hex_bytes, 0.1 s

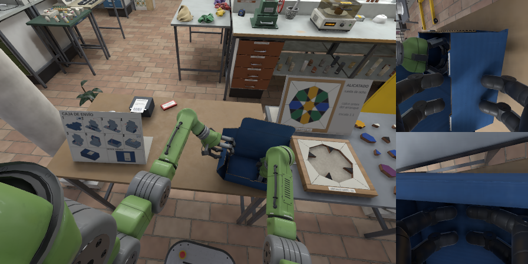R 316 793 365, 7 98 20, -25 21 -94, 10, tips 18 -13 131, 18 13 131, -18 12 130, -18 -13 130. L 133 676 409, 69 69 -20, -67 72 20, 43, tips 18 30 131, 18 -30 131, -18 -30 131, -18 30 130. Base. Camera 796, 0 79 62, 100 0 0

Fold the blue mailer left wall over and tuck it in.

800800800800800800EC780080080080080080080080080080080080080177B84482D8027FFA85800800800800800800800800800800800800800800800
